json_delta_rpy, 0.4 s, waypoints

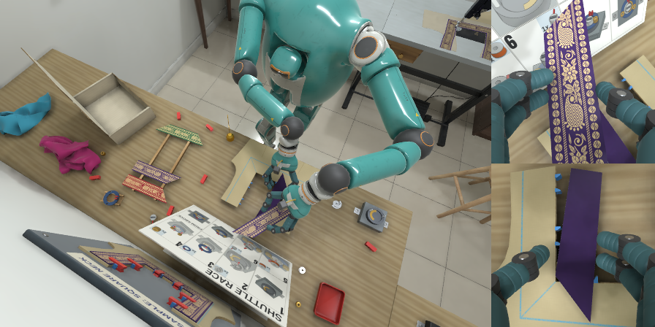R 490 282 82, 45 29 -84, 28 -94 -17, 44, tips 0 -31 146, 12 30 147, -12 30 147. L 619 332 182, 58 -26 -77, -42 -91 -1, 41, tips 0 30 145, 12 -26 146, -12 -30 147. Base. Camera 762 365 858, -30 -28 -91, -68 74 0

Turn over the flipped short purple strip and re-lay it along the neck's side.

{"right": {"position": {"x": -10.9, "y": 4.0, "z": -38.0}, "rotation": {"roll": -2.0, "pitch": 0.0, "yaw": -0.4}, "grip": 0.45, "thumb": {"thumb_x": 0.0, "thumb_y": -5.8, "thumb_z": -0.1}, "index": {"index_x": 0.0, "index_y": 6.1, "index_z": -0.1}, "middle": {"middle_x": 0.0, "middle_y": 6.6, "middle_z": -0.1}}, "left": {"position": {"x": -0.1, "y": -0.2, "z": -0.1}, "grip": 0.21, "thumb": {"thumb_x": 0.0, "thumb_y": -3.4, "thumb_z": -0.6}, "index": {"index_x": 0.0, "index_y": 0.3, "index_z": -0.1}, "middle": {"middle_x": 0.0, "middle_y": 4.9, "middle_z": -0.7}}}
